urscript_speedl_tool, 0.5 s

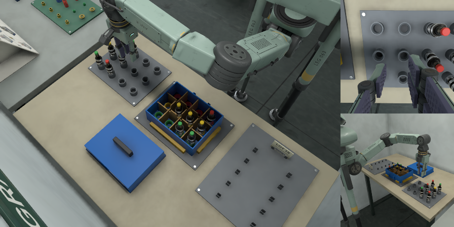R -161 744 636, 1 100 0, -74 1 67, 30. Base. Camera 890, -2 88 47, 100 2 0

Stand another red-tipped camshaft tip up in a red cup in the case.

speedl(in_tool([-0.029, 0.135, 0.039, 0.00, 0.00, 0.00]), a=5)
rq_move(191)
set_base([0.000, 0.000, 0.000])
